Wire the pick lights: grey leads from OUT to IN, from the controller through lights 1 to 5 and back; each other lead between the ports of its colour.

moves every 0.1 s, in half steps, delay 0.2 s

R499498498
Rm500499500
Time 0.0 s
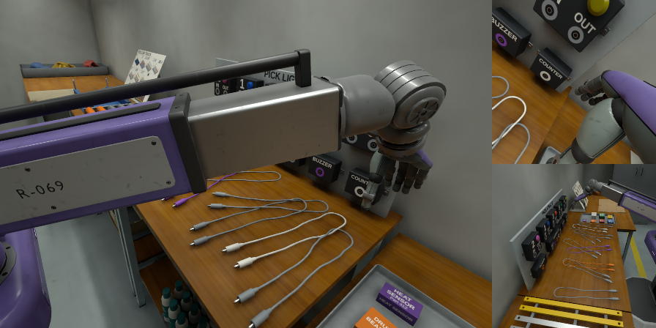C527 R570562352500600500575500566093t515490622i521603619m504605623r487605619l472601598e528517326

Ri498500500m500485501r500493502l500498501
Ri496500500m500461494r500464501l501481507
Ri495500500m501442477r501442485l504457503
Rm502448466r503438464l509439482
Rm502469470r504460461l509450468
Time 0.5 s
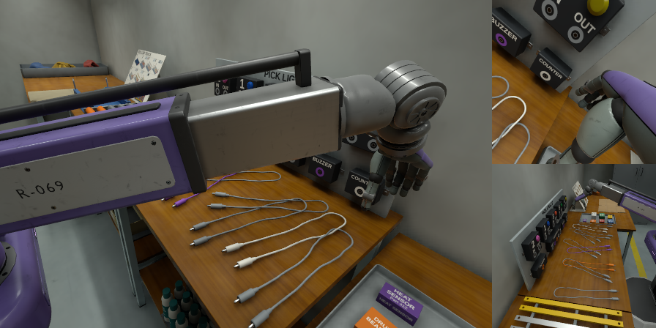C527 R570562352500600500575500566081t515490622i518603619m504568618r487572621l473583605e528517326

Ri499500500m501488483r503482471l507473470
Rm501496493r501495487l503492483
hold
Rr500500498
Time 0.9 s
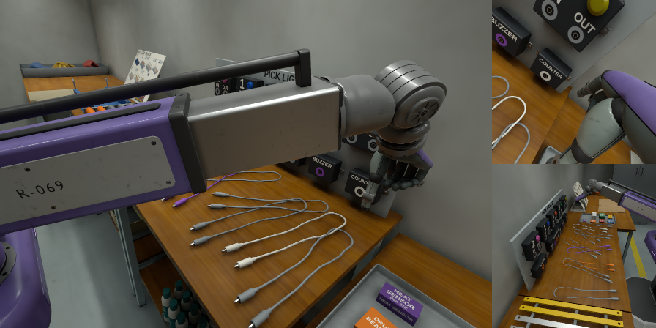C527 R570562352500600500575500566065t515490622i516603619m506537588r491532581l481533574e528517326

R498500501r500500498l501500498
Re500500500
Rl501500499e500498500
R499500498e500498500
Re499498498
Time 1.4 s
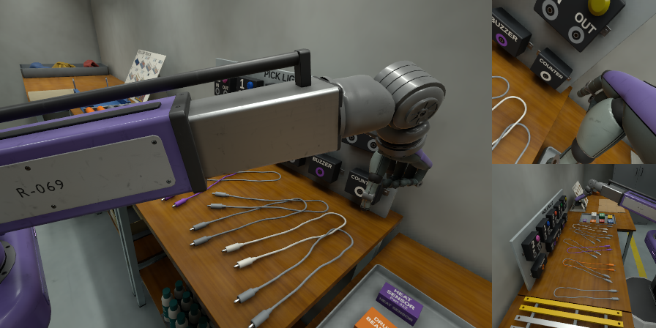C527 R570562352500600500575500566065t515490622i516603619m506536587r491532578l481533571e528517327

Re499496498
Re498494501
Re498494501
Re498494501
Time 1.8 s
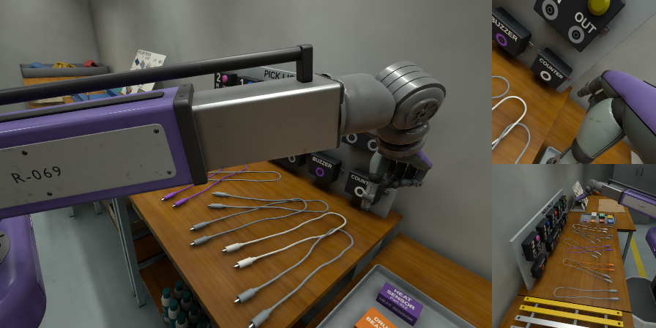C527 R570562352500600500575500566065t515490622i516603619m506536587r491532578l482532571e528516326

Re500494500
Re500492500
Re500492500
Re500492500
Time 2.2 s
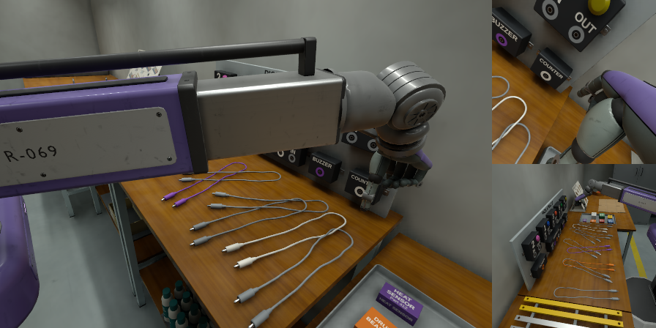C527 R570562352500600500575500566065t515490622i516603619m506536587r491532578l482532571e527515326

Re500492500
Re497492499
Re500494500
Re500494500
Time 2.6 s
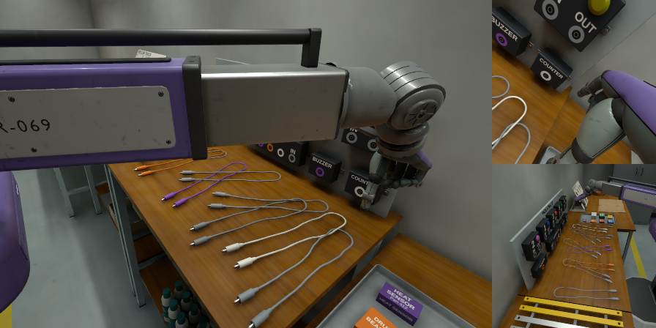C527 R570562352500600500575500566065t515490622i516603619m506536587r491532578l482532571e527513326

R499496498e500492500
hold
Re499496498
Re500496500
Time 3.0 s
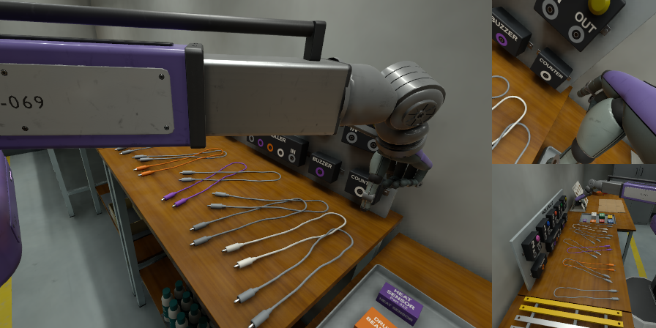C527 R570562352500600500575500566065t515490622i516603619m506536587r491532578l482532571e527512326

R498496501
hold
hold
hold
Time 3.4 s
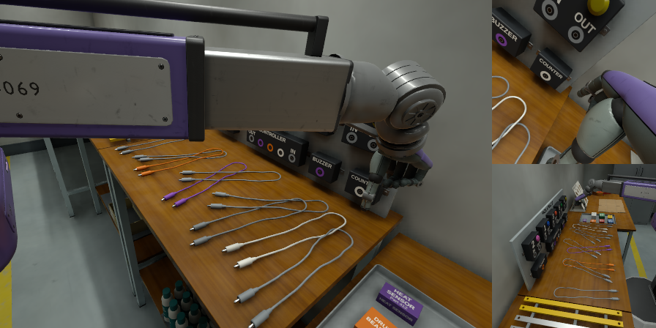C527 R570562352500600500575500566065t515490622i516603619m506536587r491532578l482532571e527512326

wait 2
R478506507t500503500i500497501
R453514517500498500500t500507500i500494502
R426524530502490503500t500510500i499491502
R411530536503484505500t500511500i499490502
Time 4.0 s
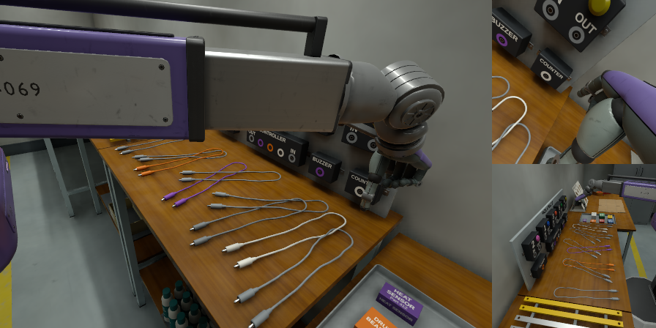C527 R568563353500600500575500566063t515492622i516602619m506536587r491532578l482532571e524513328

R403536542503478508500t500510497i499491498
R401536543504476509500t500511490i500491494
R406534539504476509500t500510487i500491489
R411532536504480509500t501509488i502490486
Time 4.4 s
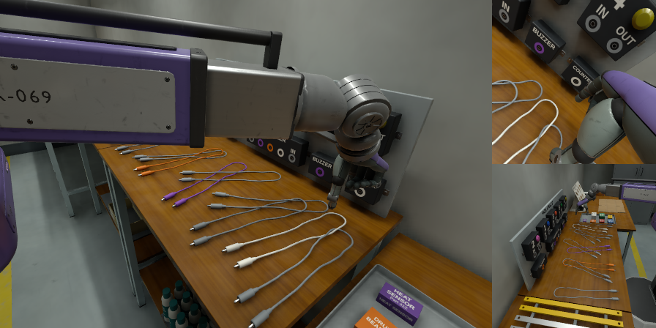C527 R551569360497600501567501574044t515505621i515590620m506536587r491532578l482532571e511518331

R426526530502486506500t501509492i502490490
R442522525t501510494i502490494
R466512513501496502500t501510496i501490498
Rt501508498i501494499
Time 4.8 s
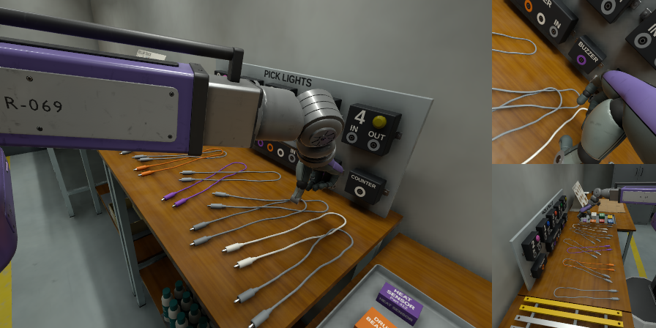C527 R535575367492600502558503582025t516517607i517577606m506536587r491532578l482532571e501522334

Rt501504499i501495500
Rt500503500i500497500
Rt500502500i500498500
Rt500499500i500498499
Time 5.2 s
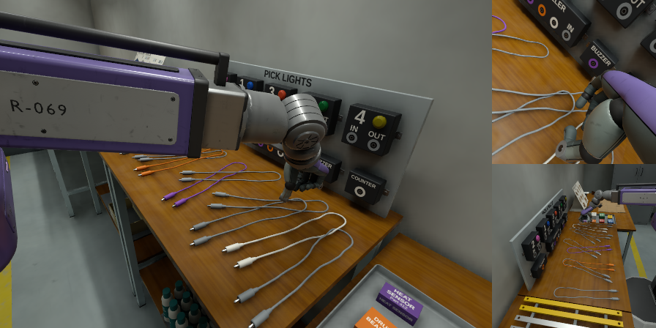C527 R532577368491600502557503582012t517526604i518569605m506536587r491532578l482532571e500523335

Rt500504498i501493497m500499497r500499497l501499498
R499498498t500501500i499500500m500501500r500500499l501500500
Ri499502501m500501500
Rt500499501i499504502r500500501
